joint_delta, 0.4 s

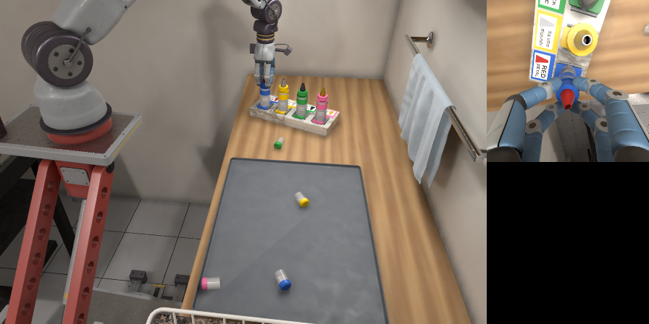R joints 39 52 84 1 43 143, 682 -410 131, 1 0 -100, -100 6 -1, 13, tips 19 -15 146, 18 14 146, -18 5 146, -18 -5 146. Torso joints 562. Base. Camera -582 -596 739, 78 17 -60, 20 -98 -1

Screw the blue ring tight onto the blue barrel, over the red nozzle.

R499502497497499750488t500511495i501482491m500480490r500520490 B500500500
